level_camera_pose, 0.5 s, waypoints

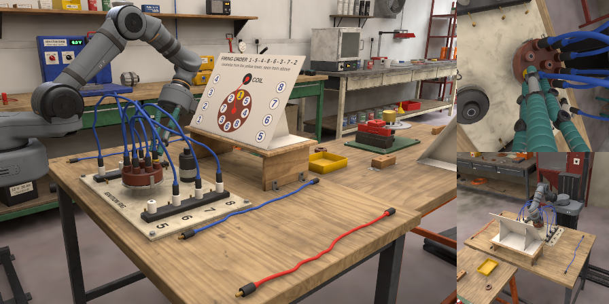R -213 315 1079, -28 80 -53, -36 -60 -72, 19. Base. Camera 446, 0 29 96, 100 1 0
R447579520472580447464440428019 B500500500

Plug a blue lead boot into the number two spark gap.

R447580520472582450464442426034
